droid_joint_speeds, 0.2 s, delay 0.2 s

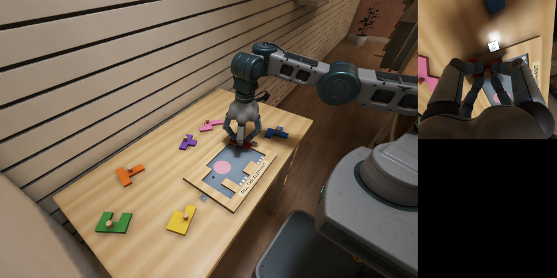R joints 105 -121 81 9 -70 91 -33, 479 42 811, 0 -1 -100, -49 87 -1, 29, tips 0 -24 157, 24 0 157, 0 24 157, -24 0 158. Torso joints 522. Camera 176 522 1302, 52 -53 -67, -74 -68 -3

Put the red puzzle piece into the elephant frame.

[0.00, 0.00, 0.00, 0.00, 0.00, 0.00, 0.00, 0.82, 0.000, 0.010, 0.000, -0.013, 0.000, 0.000, 0.000, -0.010, -0.004, 0.015, 0.000, -0.002, 0.000]
